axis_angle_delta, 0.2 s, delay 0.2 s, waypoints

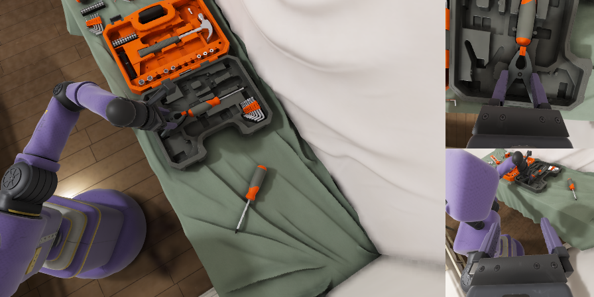R 273 -95 305, 3 93 -38, 100 -4 -1, 68. L 355 429 56, 36 37 -86, 71 -70 0, 37. Camera 559 186 772, -5 27 -96, 97 26 3

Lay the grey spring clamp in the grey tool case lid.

right position: 0.0 0.0 0.0; rotation: 0.77 -0.64 0.04 0.1
left position: 0.0 0.0 -1.4; rotation: -0.01 -0.15 -0.99 0.6; gripper: 2.7
